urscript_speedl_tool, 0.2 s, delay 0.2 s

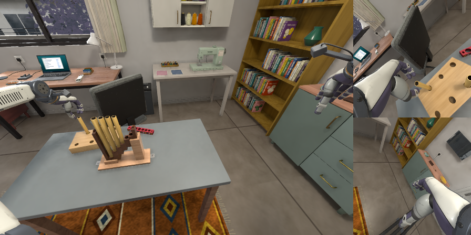R 496 239 384, 0 100 0, 69 0 72, 96, tips 15 -12 123, 21 106 124, 4 106 125, -13 107 122, -28 104 102. L -543 421 569, 0 100 0, 2 0 -100, 34, tips 15 -22 124, 24 -71 125, 6 -71 125, -10 -40 66, -21 -39 60. Base. Camera 1360, 0 62 79, 100 0 0

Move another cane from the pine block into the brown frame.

speedl(in_tool([0.000, 0.000, 0.000, 0.00, 0.00, 0.00]), a=5) # right
rq_move(0) # right
set_thumb([0.000, 0.000, 0.000]) # right
set_index([0.000, 0.000, 0.000]) # right
set_middle([0.000, 0.000, 0.000]) # right
set_ring([0.000, 0.000, 0.000]) # right
set_little([0.000, 0.000, 0.000]) # right
speedl(in_tool([0.005, 0.000, 0.032, 0.00, 0.00, 0.00]), a=5) # left
rq_move(186) # left
set_thumb([-0.001, -0.028, 0.002]) # left
set_index([0.000, 0.020, 0.000]) # left
set_middle([0.000, 0.022, -0.001]) # left
set_ring([0.000, 0.000, 0.000]) # left
set_little([0.000, 0.000, 0.000]) # left
set_base([0.000, 0.000, 0.00])
